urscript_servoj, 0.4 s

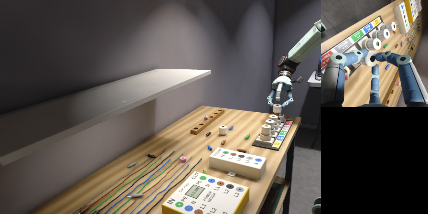R joints 24 7 118 49 79 -82, 344 33 126, -1 76 -64, 85 35 40, 25, tips 0 -25 146, 9 5 141, -22 15 146. Torso joints 164. Base. Camera 100 1254 514, 59 -75 -30, -80 -60 -9
servoj([0.4223, 0.1185, 2.0626, 0.8605, 1.3778, -1.4341])
rq_move(210)
set_thumb([0.000, -0.025, 0.146])
set_index([0.009, 0.005, 0.141])
set_middle([-0.022, 0.015, 0.146])
set_torso([0.164])
set_base([0.000, 0.000, 0.0000])

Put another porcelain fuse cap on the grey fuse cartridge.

servoj([0.4198, 0.1362, 2.0728, 0.8657, 1.3576, -1.4552])
rq_move(223)
set_thumb([0.000, -0.022, 0.145])
set_index([0.017, 0.010, 0.145])
set_middle([-0.021, 0.009, 0.145])
